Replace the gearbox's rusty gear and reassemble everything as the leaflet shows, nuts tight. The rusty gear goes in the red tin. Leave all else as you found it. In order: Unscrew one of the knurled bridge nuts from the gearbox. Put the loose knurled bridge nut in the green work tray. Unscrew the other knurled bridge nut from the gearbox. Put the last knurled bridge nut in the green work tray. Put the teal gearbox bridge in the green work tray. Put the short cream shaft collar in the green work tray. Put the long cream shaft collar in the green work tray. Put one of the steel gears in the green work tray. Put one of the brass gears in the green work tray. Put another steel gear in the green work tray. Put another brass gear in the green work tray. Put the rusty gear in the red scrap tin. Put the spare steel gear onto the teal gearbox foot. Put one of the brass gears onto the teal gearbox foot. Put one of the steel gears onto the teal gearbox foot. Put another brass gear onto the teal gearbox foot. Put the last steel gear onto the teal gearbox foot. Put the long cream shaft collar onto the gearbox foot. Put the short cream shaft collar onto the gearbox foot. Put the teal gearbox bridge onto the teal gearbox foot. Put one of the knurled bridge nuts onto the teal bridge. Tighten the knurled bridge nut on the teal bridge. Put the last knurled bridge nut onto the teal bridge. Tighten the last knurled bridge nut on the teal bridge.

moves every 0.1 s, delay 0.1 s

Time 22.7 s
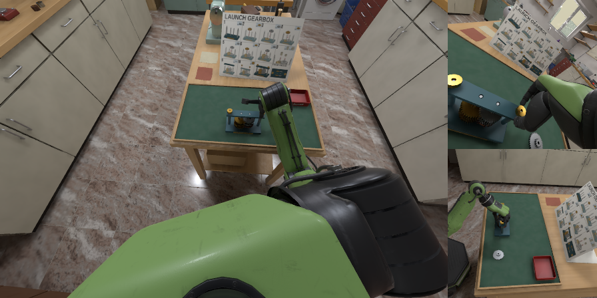C563 R543628361501600504532496595016t515526624i516568625m506544566r490541559e567623284

R505502495518541534500i500497500m500500506
R505502494519536533500i500496500
R503501496513522522500t500503500i500496500r500500501
R500500499503506506500t501502500i500497499
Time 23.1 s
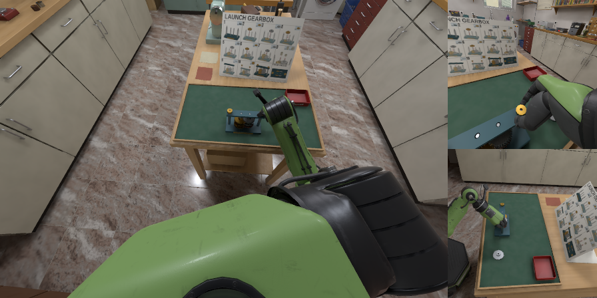C563 R543628360465586536580507560012t515528624i515567625m506544574r490540565e575623274

R497499503492487486500t501507498i501492497m500500498r500500498
R496498506484472472500t501513496i502486495m500500497r500500497
R495497506482462467500t501513496i502485496m500500497r500500497
R494497504484457467500t501513496m500500497r500500497
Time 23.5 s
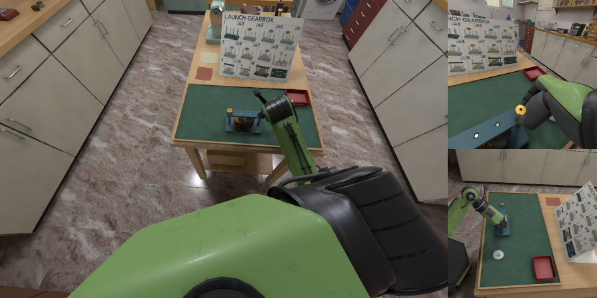C563 R543628361473593526572502570009t515531623i515565624m506544572r490540564e573623278

R494498503487455468500m500500497r500500497
R494499502490454469500i503485495m500500497r500500497
R494500500493453469500m500500497r500501497
R494501499495453469500
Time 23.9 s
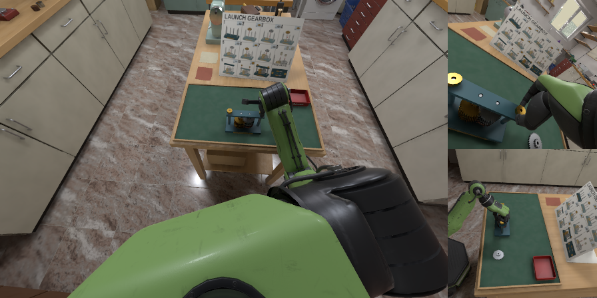C563 R542628361512599502515497599008t515531623i515565625m506544568r490540560e565623285

R494502497498453469500t502514496m500500497r500501498
R495502496501457471500t502509498i501492498
R496501497501473481500t500503499i500498499m500500501r500499500
R498500498500493495500t499500500i500501500r500499501
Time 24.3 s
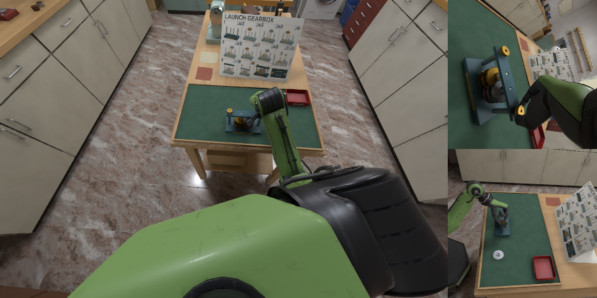C563 R542628361548585520451507587009t515530624i516564624m507544565r490542557e562625281

R501499501499517512500t499499500i500502500r500500501
R503498503499535524500t499498499i500502500
R504498504500544530500
R505498502503547531500t500499500
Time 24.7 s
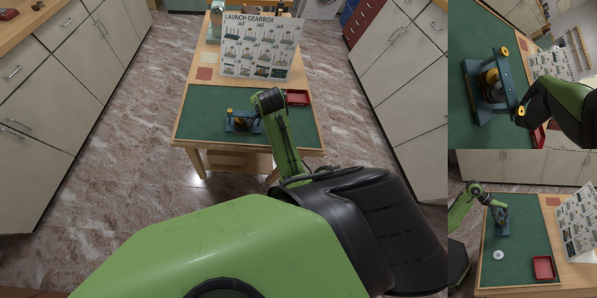C563 R542628361541591512465503594012t514528624i516566625m507544567r490541558e563625283

R506498500506547530500t500498501m500500502r500499502
R506499499508546530500t501497501i500501501m500500504r500499505
R505500498511545531500i500502501m500500505r500499505
R505501497514544532500t500503501i499499501m500500505r500500505
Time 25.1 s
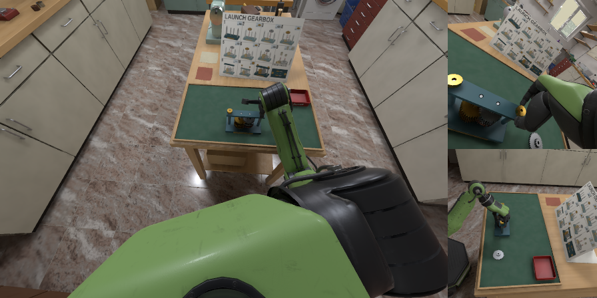C563 R543628361501600504532496595015t514526624i516568625m507544569r490540561e567623284

R505502495518541534500t500504500i499496500
R505503495519536533500t500505500i500495500
R503502496512522522500t501504499i501495499
R500500499503506506500t501509498i501489497m500500498r500500498
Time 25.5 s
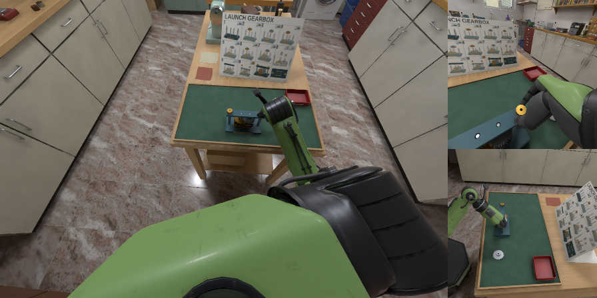C563 R543628361465586536580507560011t515529624i515567626m507544574r490540566e575623274

R497498503492487486500t501514496i502485495m500500497r500500497
R496497505484471472500i502485495m500500497r500500497
R495497505482462467500t501514496i503484495m500500497r500500497
R495497504484458468500t501515496i503483495m500500497r500500497
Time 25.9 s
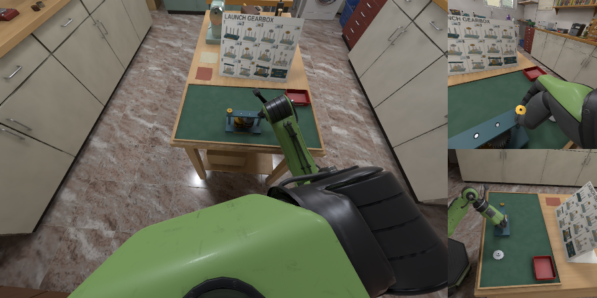C563 R543628361473593525571502570008t515531624i515565625m507544571r490540563e572623278

R495499502487456469500t500510497i501489497m500500497r500500497
R495500501490454469500t500511497i501488497m500500497r500501497
R494501500493453469500t500513496i502486496m500500497r500501497
R494501499496453469500i502485495m500500497
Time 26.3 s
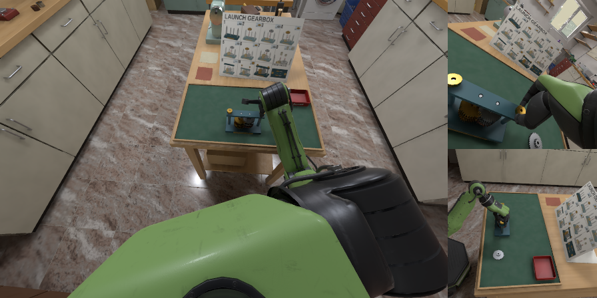C563 R543628361512599502515497599008t516531624i515564625m507544567r490541559e565623285

R495502497498453469500t501515495i503484495m500500497r500501498
R495502496500457470500t500512496i502488496r500501499
R497502497501473481500t500504499i501496499m500500501r500500501
R499501499501493495500t499499500i500501500
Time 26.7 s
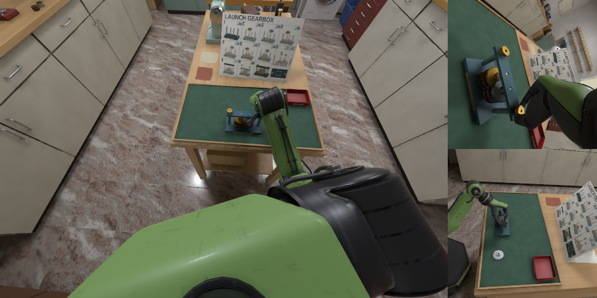C563 R542628361548585520451508587008t517531624i515564625m507544564r490542556e562625281

R501499501499517512500t499498500i500502500m500500502
R502498503498535524500t499497500i500503500
R504498504500544530500t500496500i500504500
R505498502503547531500i500503500
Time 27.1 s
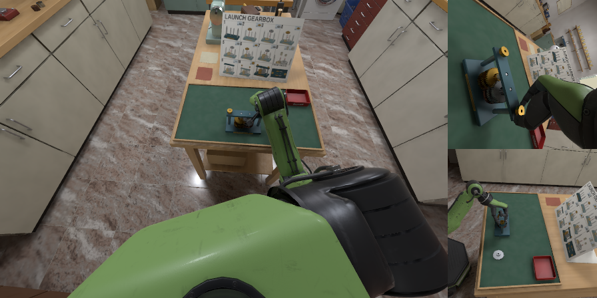C563 R542628361541591512465503594012t516528624i515567625m507544566r490542558e562624283

R506498500506547530500t500497500m500500504r500499504
R505499499508546530500t499498500m499500506r500499506
R505500498512545531500m499500506r500499506
R505501497515544532500t499504500i500496500m500500505r500500505
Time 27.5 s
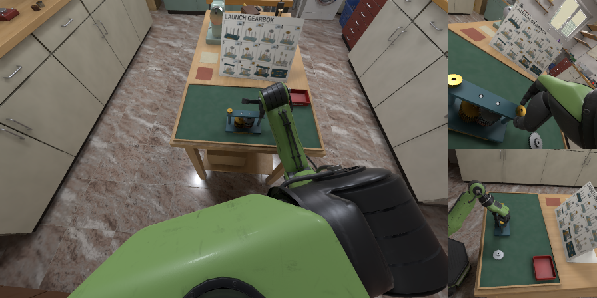C563 R542628361501600504532496595017t516525624i515570625m507544569r490541561e566623284

R505502495518541534500m500500503
R505502495518536533500t500504500i500496500
R503501496512522522500t501500500i500499500
Rt501504499i501495499m500500499r500500499
